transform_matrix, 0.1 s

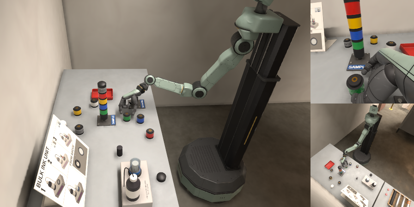R 751 26 45, 14 63 -77, 98 -22 -1, 37, tips 20 17 149, 20 95 150, 8 52 90, -13 48 80. Base. Camera 833 1276 1106, -16 -77 -61, -99 14 8
matrix: 0.169 0.976 0.135 0.751 0.749 -0.217 0.626 0.026 0.641 -0.005 -0.768 0.045; gripper: 0.037; thumb: 0.020 0.017 0.149; index: 0.020 0.095 0.150; middle: 0.008 0.052 0.090; ring: -0.013 0.048 0.080
base: 0.000 0.000 0.000

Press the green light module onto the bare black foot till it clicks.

matrix: 0.161 0.977 0.141 0.754 0.753 -0.214 0.623 0.037 0.639 0.006 -0.770 0.031; gripper: 0.032; thumb: 0.020 0.021 0.149; index: 0.020 0.090 0.150; ring: -0.014 0.048 0.080
